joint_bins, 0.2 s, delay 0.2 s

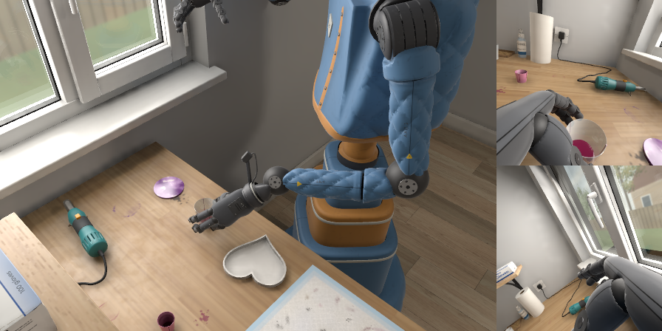R joints 44 38 -38 128 -129 55 -91, 462 -32 1206, -1 90 -43, 100 2 1, 96, tips 17 -13 122, 29 106 124, 6 107 125, -18 107 121. L joints -11 18 -12 100 -22 -34 106, 464 270 811, 58 -44 -68, -60 -80 0, 73, tips 17 -1 124, 27 -89 125, 6 -91 124, -13 -40 67. Torso joints 460. Camera 364 1077 1700, -1 -74 -67, -100 2 -1

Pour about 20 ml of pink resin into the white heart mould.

128 128 128 128 128 128 128 255 128 128 128 128 128 128 128 128 128 128 128 128 128 128 128 128 128 128 128 164 127 126 128 128 130 128 128 130 128 128 128 128 128
